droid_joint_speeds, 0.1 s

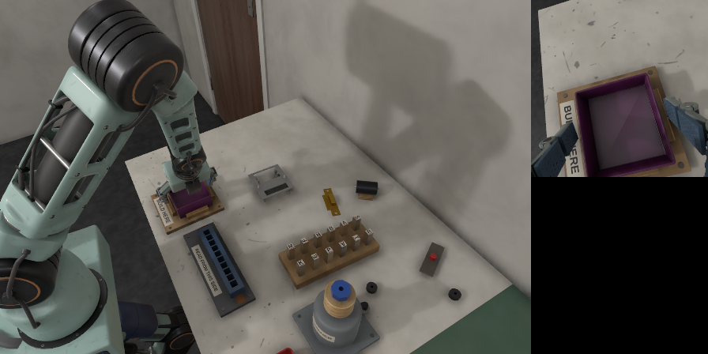R joints 10 39 44 135 23 6 -92, 306 302 51, -5 49 -87, 100 9 -1, 114. Torso joints 312. Base. Camera 275 -428 779, 23 66 -71, 92 -39 -6

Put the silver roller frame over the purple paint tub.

[0.13, -0.41, 0.18, 0.05, 0.07, 0.30, 0.13, 0.18, 0.001, 0.000, 0.000, 0.00]
